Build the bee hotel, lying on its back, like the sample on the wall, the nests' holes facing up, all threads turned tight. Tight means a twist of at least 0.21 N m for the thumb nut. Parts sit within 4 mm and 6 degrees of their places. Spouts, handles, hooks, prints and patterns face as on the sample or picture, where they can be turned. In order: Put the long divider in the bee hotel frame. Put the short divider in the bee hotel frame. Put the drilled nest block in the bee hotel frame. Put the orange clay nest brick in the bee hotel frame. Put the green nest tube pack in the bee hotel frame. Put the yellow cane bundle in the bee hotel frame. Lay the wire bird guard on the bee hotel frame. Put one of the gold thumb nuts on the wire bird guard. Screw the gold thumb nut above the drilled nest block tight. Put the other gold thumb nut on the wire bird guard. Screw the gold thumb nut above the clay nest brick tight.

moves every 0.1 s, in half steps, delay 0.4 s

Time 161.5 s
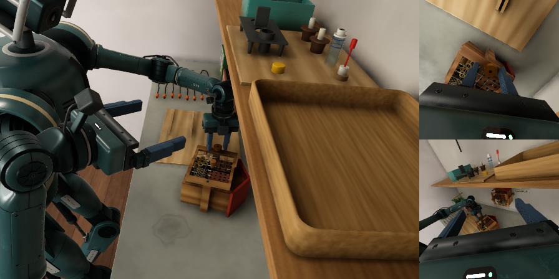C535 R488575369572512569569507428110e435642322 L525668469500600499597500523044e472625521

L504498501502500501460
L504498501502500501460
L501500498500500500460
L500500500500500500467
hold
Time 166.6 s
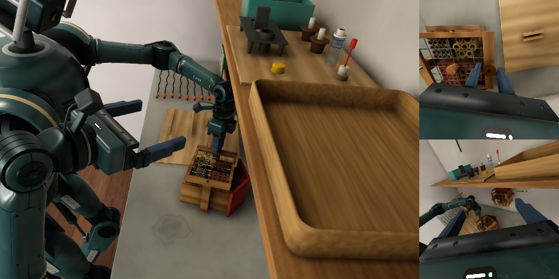C535 R488575369572512569569507428110e435642322 L525668469500600499544501590035e473612524

L498500499500394500500
L498500499499394502500
L500500500497394500500
L500500500498392499500
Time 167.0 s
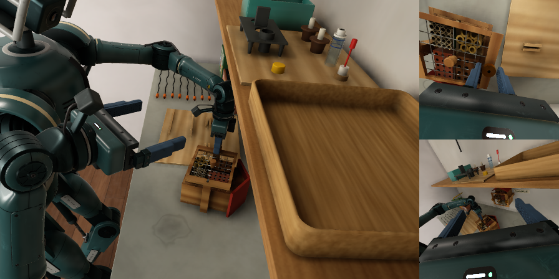C535 R488575370572512569569507428110e435642322 L525668470500600500501500600035e473612524

L500502500500394500500
L500500500500394500500
L500500500498394499500
L500500500498392499500
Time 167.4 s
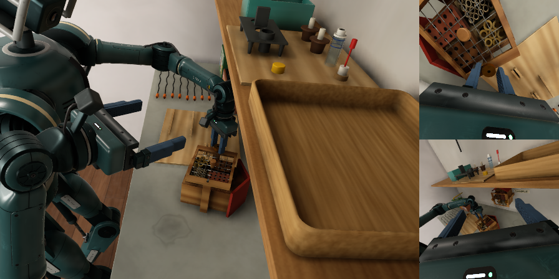C535 R488575369572512569569507427110e435642322 L525668469500600500438500578035e473613524

L500500500500392500500
L500500500500394500500
L500500500500394500500
L500500500498394499500
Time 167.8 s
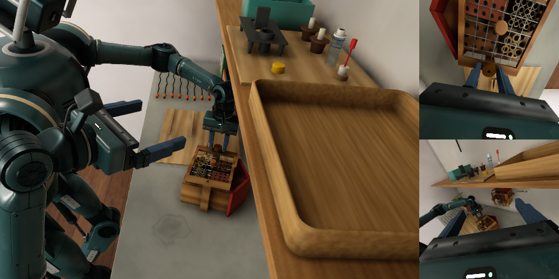C535 R488575369572512569569507427110e435642322 L525668469500600500401500512035e473614524

L500500497498392499500
L498500499500394500500
L500500500500394500500
L502500501498394499500
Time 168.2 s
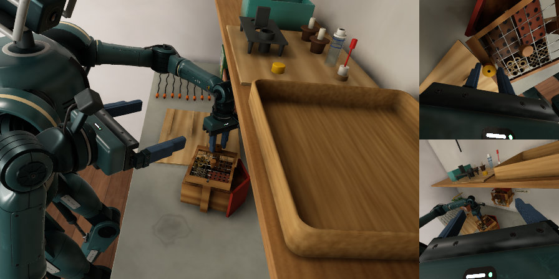C535 R488575369572512569569507428110e435642322 L525668469500600500428500430035e473615524

L500500500498392499500
L500502500499392502500
L498502499499394502500
L500500500500394500500
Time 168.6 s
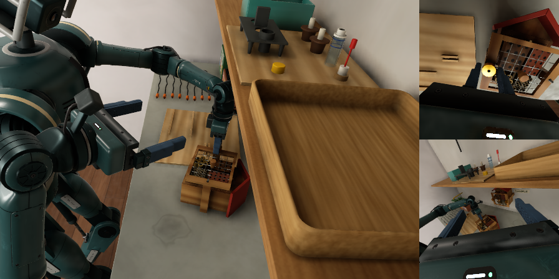C535 R488575369572512569569507428110e435642322 L525668469500600500488500401035e473616523

L500498500500394500500
L500500500498394499500
L500502500498392499500e498518496
L499502502500392500500
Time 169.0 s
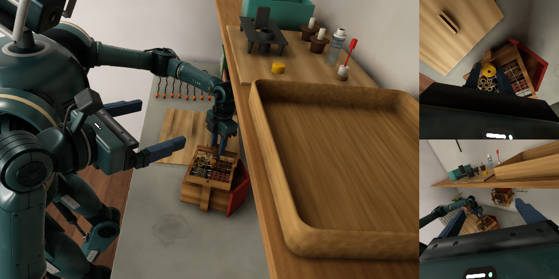C535 R488575369572512569569507428110e435642322 L525668469500600500570500428035e473619523

L500500500500406500500
L500500500500446500500
hold
hold
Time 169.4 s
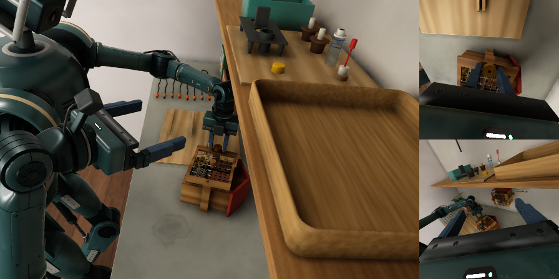C535 R488575370572512569569507428110e435642322 L525668469500600499600500499035e472622522

L500500500500500500488
hold
hold
hold
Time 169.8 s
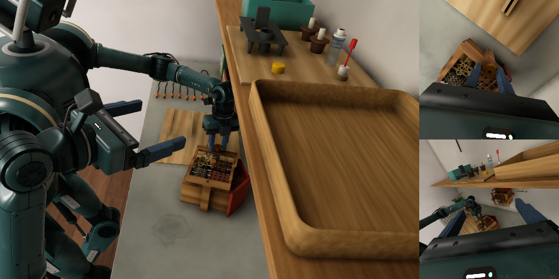C535 R488575369572512569569507427110e435642322 L525668469500600500595500532035e472622522

L498500499500502500500
L498500499500532500500
L498500499500574500500
L498500499502600501500
L498500499502608501500
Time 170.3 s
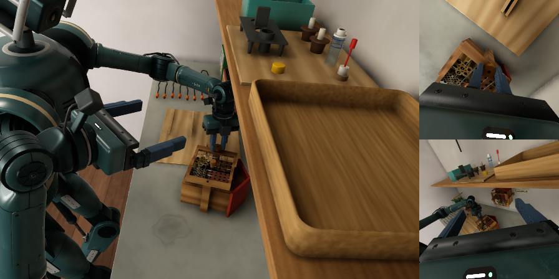C535 R488575370572512569569507428110e435642322 L525668469500600500595500532027e472622522

L498500499500608500500
L498500499500608500500
L498500499502608501500
L498500499502608501500
